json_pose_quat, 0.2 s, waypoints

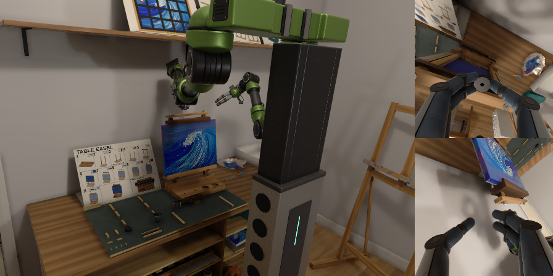R 653 -315 486, 42 70 -58, -68 67 31, 30, tips 0 -25 146, 12 23 146, -12 23 146. L 709 -117 466, -13 -4 -99, 33 -94 0, 19, tips 0 17 144, 12 -18 146, -12 -18 146. Base. Camera -619 762 773, 75 -59 -29, -61 -79 6
{"right": {"position": [0.653, -0.315, 0.486], "rotation": [0.347, -0.279, 0.845, 0.297], "gripper": 0.030, "thumb": [0.000, -0.025, 0.146], "index": [0.012, 0.023, 0.146], "middle": [-0.012, 0.023, 0.146]}, "left": {"position": [0.709, -0.117, 0.466], "rotation": [0.009, 0.984, 0.167, -0.066], "gripper": 0.019, "thumb": [0.000, 0.017, 0.144], "index": [0.012, -0.018, 0.146], "middle": [-0.012, -0.018, 0.146]}, "base": [0.000, 0.000, 0.000]}

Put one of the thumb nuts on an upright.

{"right": {"thumb": [0.000, -0.024, 0.146]}, "left": {"position": [0.680, -0.181, 0.496], "rotation": [-0.005, 0.983, 0.172, -0.068], "gripper": 0.004, "thumb": [0.000, 0.000, 0.137], "index": [0.012, 0.000, 0.139], "middle": [-0.012, -0.002, 0.139]}}
